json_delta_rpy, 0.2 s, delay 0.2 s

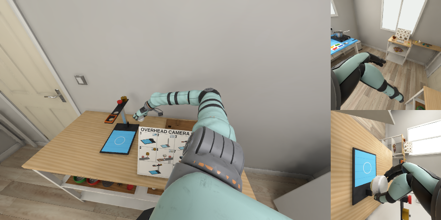R 468 -487 225, 43 -26 -86, 52 86 0, 41, tips 12 11 104, 18 66 106, 4 65 105. L 434 301 601, 64 -40 -65, -43 -89 13, 81, tips 13 10 103, 18 -89 104, 3 -89 105. Base. Head -60 37. Camera 38 -76 723, 40 -69 -60, -87 -50 0

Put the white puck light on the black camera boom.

{"right": {"position": {"x": 17.2, "y": 5.0, "z": 9.1}, "rotation": {"roll": 0.1, "pitch": 0.0, "yaw": -3.5}, "grip": 0.33, "thumb": {"thumb_x": 1.4, "thumb_y": 0.0, "thumb_z": -0.1}}, "left": {"position": {"x": -1.2, "y": -0.6, "z": 0.5}}}
